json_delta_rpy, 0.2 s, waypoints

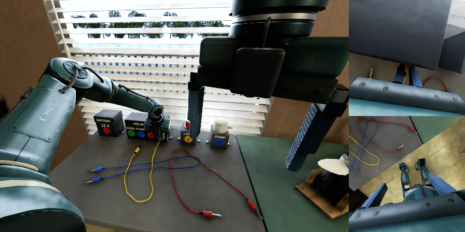R 284 49 370, 0 0 -100, 0 -100 0, 110. L 597 404 47, 33 12 -94, 34 -94 -1, 13. Base. Camera 108 45 490, 77 44 -47, 50 -87 0

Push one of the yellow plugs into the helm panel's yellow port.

{"right": {"position": {"x": 0.0, "y": 0.0, "z": -0.1}}, "left": {"position": {"x": 0.4, "y": -0.8, "z": 0.0}, "rotation": {"roll": -0.1, "pitch": 0.0, "yaw": 0.0}, "grip": 0.29}, "base": {"forward": -0.2, "left": 0.0, "turn_left": 0.0}}
